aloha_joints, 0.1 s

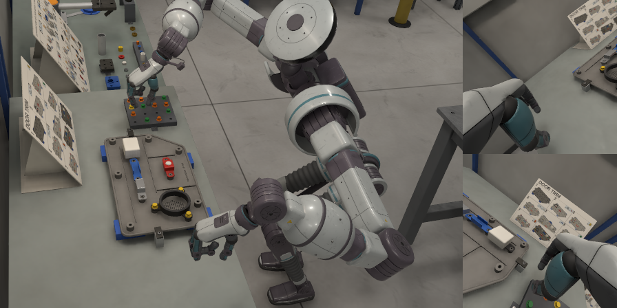R joints 144 52 -98 126 69 -71 65, 676 -104 138, 0 0 -100, 97 24 0, 14, tips 21 34 153, 23 82 154, 8 54 93. L joints -6 72 74 110 86 -85 2, 518 664 193, 1 -1 -100, -100 2 -1, 29, tips 22 -24 153, 22 -93 155, 9 -54 92. Torso joints 280. Base. Camera 717 1616 1348, -17 -75 -64, -98 14 10
[-0.108, 1.254, 1.300, 1.925, 1.509, -1.491, 0.035, 0.24, 0.022, -0.024, 0.153, 0.022, -0.093, 0.155, 0.009, -0.054, 0.092, 2.516, 0.902, -1.707, 2.199, 1.212, -1.242, 1.139, 0.11, 0.021, 0.034, 0.153, 0.023, 0.082, 0.154, 0.008, 0.054, 0.093, 0.280, 0.000, 0.000, 0.000]

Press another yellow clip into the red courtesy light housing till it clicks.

[-0.106, 1.258, 1.304, 1.923, 1.510, -1.496, 0.036, 0.24, 0.021, -0.024, 0.153, 0.022, -0.092, 0.154, 0.009, -0.054, 0.093, 2.514, 1.019, -1.715, 2.150, 1.293, -1.140, 0.885, 0.11, 0.022, 0.034, 0.153, 0.023, 0.082, 0.154, 0.008, 0.054, 0.093, 0.277, 0.000, 0.000, 0.000]
